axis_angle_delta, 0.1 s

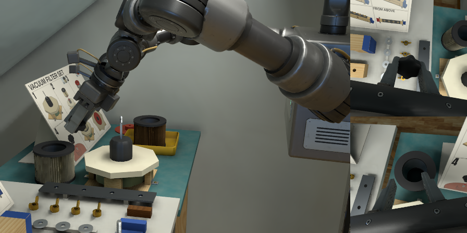R 747 21 181, 56 28 -78, 44 -90 -1, 50. L 608 267 266, 55 1 -84, -5 -100 -4, 35. Base. Camera 207 1125 575, 19 -94 -29, -98 -21 4

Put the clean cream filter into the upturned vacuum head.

right position: 1.8 4.0 0.3; rotation: 0.00 -0.20 0.98 6.1
left gripper: 2.5
base: 0.0 0.0 0.0
